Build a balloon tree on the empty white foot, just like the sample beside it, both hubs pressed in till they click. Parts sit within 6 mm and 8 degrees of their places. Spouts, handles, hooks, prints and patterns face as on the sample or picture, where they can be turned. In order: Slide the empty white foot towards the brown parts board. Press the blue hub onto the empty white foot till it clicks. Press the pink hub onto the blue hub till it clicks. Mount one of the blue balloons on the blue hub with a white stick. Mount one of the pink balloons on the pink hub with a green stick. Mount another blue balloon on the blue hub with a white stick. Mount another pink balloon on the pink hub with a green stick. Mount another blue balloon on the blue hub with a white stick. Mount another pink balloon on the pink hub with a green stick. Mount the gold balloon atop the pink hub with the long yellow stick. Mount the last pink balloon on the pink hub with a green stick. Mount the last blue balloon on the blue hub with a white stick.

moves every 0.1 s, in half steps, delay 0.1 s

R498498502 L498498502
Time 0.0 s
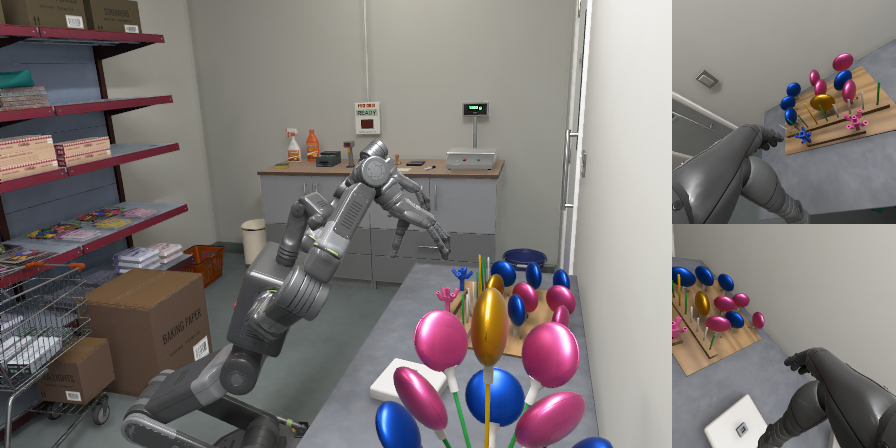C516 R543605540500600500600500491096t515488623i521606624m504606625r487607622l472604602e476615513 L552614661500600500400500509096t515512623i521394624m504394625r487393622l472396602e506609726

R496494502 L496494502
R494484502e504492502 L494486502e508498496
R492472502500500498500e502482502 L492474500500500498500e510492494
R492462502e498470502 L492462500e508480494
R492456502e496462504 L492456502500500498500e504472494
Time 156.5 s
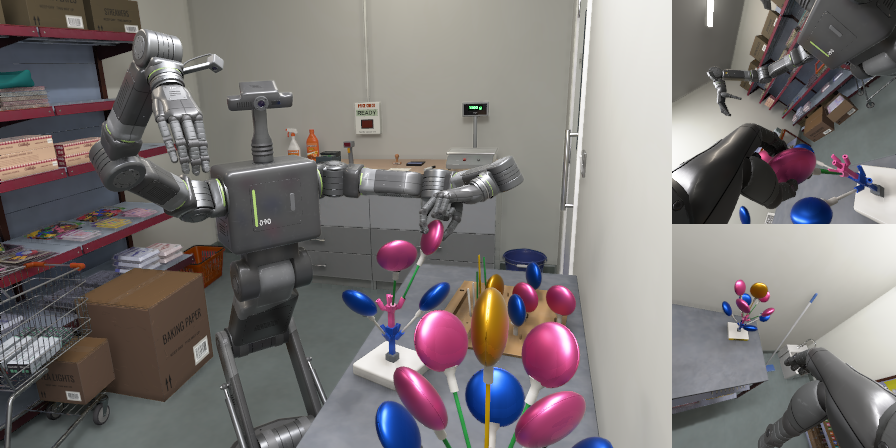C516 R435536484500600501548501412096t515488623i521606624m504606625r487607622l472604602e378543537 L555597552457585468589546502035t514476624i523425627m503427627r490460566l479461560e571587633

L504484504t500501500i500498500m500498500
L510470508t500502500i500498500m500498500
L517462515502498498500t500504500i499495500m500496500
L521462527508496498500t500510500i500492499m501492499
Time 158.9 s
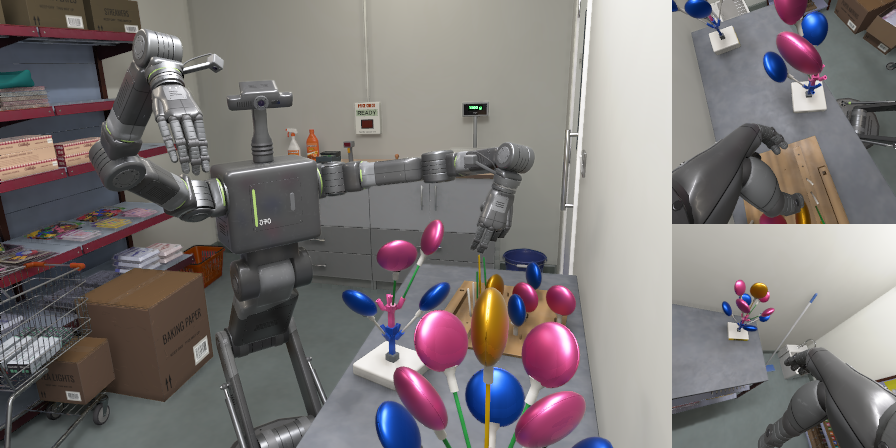C516 R435537484500600501548500412096t515488623i521606624m504606625r487607622l472604602e378543537 L590612578484578561522442579066t515494624i523412625m506412625r490460566l479461560e572573635

L535544486519454469500
L536546490517454469500
L536544494514454467500
L536544498512454467500
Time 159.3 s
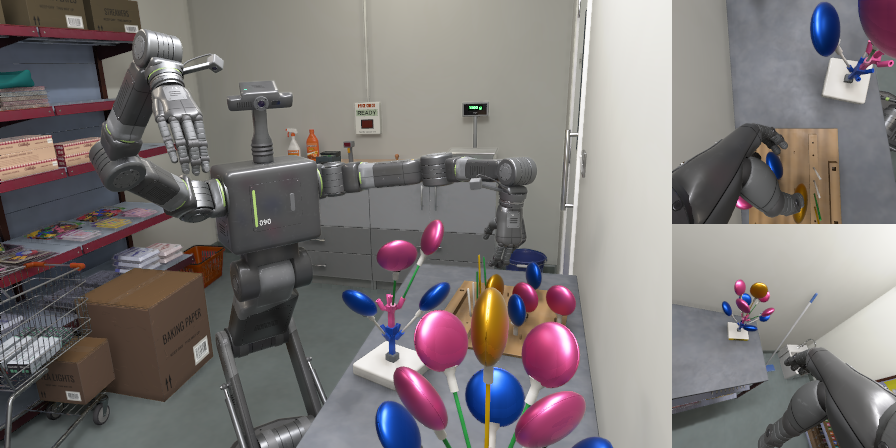C516 R435536484500600501548501412096t515488623i521606624m504606625r487607622l472604602e378543537 L597621576480573565485432572066t515494624i523412625m506412625r490460566l479461560e570574631

L536542504508454466500
L534544506506454466500
L535542510504454464500
L533542512502454464500e505506512
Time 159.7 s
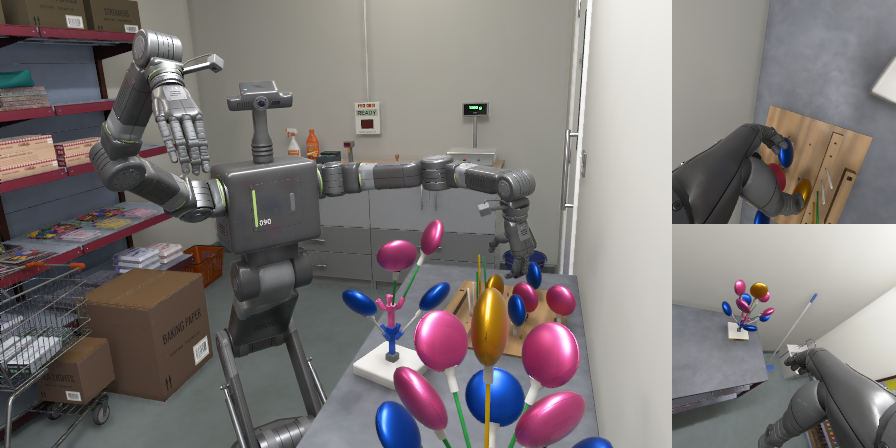C516 R435536484500600501548501412096t515488623i521606624m504606625r487607622l472604602e378543537 L604629577477575562449436558066t515494624i523412625m506412625r490460566l479461560e571577631

L533540514500454462500e505502516
L529538515498456462500
L527536517496456462500
L525532517492458462500
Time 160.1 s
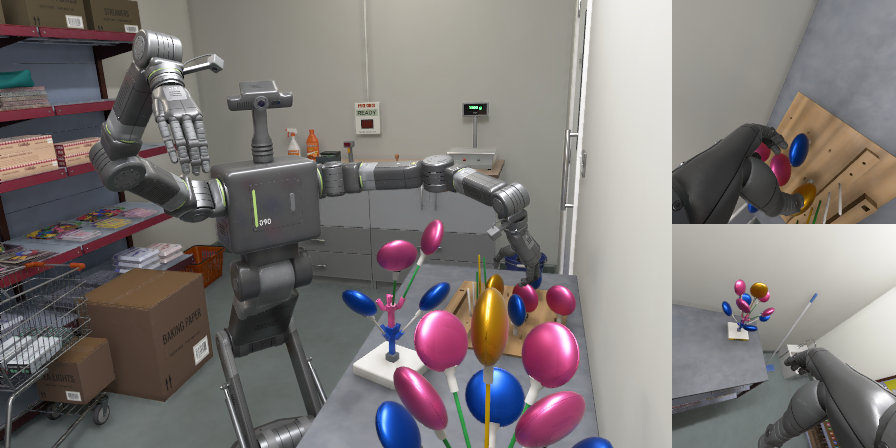C516 R435537484500600501548501412096t515488623i521606624m504606625r487607622l472604602e378543537 L610638579478581555420453538066t515494624i523412625m506412625r490460566l479461560e572578634

L523532517490458460500
L519530515488458461500
L515528515486460461500
L513524513486464461500
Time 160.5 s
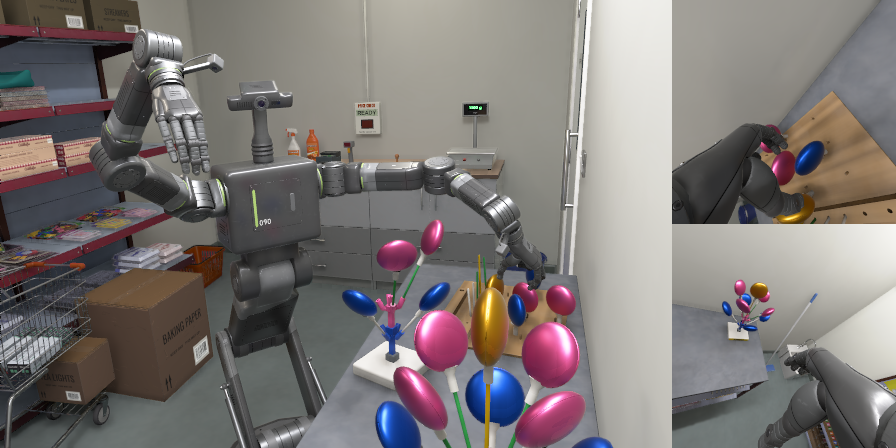C516 R435536484500600501548501412096t515488623i521606624m504606625r487607622l472604602e378543537 L615644581487589544403479515066t515494624i523412625m506412625r490460566l479461560e573580638

L509522512486470465500
L506520510489474471500
L502518508491484482500
L500518506496490490500
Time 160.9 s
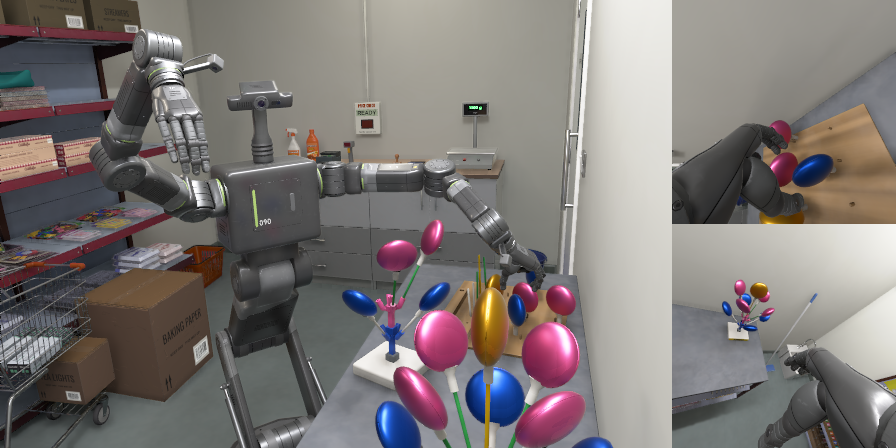C516 R435536484500600501548501412096t515488623i521606624m504606625r487607622l472604602e378543537 L617649583498593536400499499066t515494624i523412625m506412625r490460566l479461560e573582640

L500512506
hold
hold
hold
L498508502t500496500i500504500m500503500
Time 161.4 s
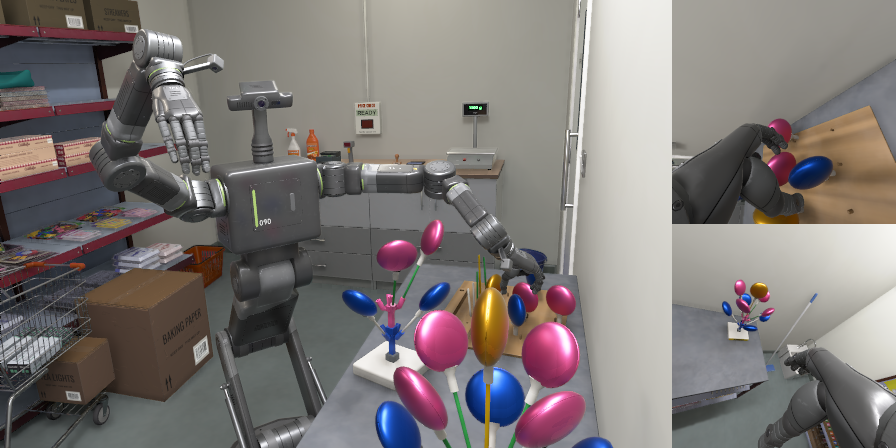C516 R435536484500600501548501412096t515488623i521606624m504606625r487607622l472604602e378543537 L617651583499594535400500497066t515494624i523412625m506412625r490460566l479461560e573583640

L498520504t500494500i500507500m500505500
L496536508m500505500
L496544510t500495500i500505500m500505500e498512500
L498544510t500498500i500501501m500501500
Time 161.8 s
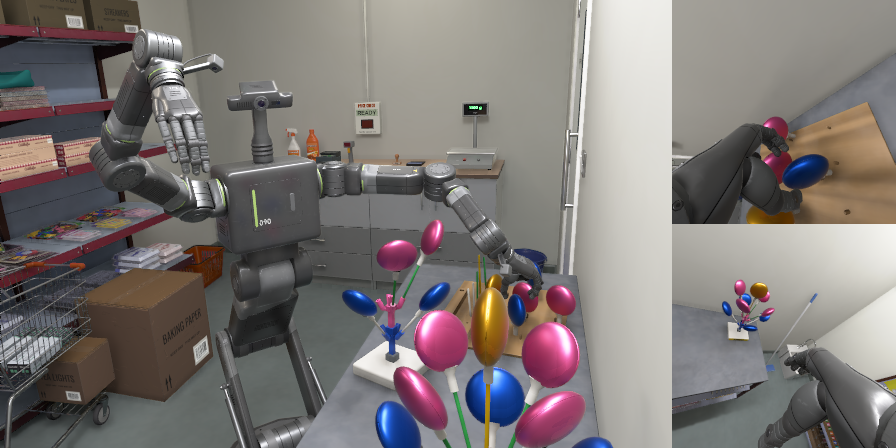C516 R435536484500600501548501412096t515488623i521606624m504606625r487607622l472604602e378543537 L617657584499594535400500497054t515488624i523419625m506418625r490460566l479461560e573586640

L498540508t500490499i500505500m500505499r500500498l500500498
L498526506t500499500i500501500m501501500r500500499l500500499
L498516504t500490499i500506499m500506499r500500499l500500499
Lt500503500i500499500m500500501r500500501l500500501
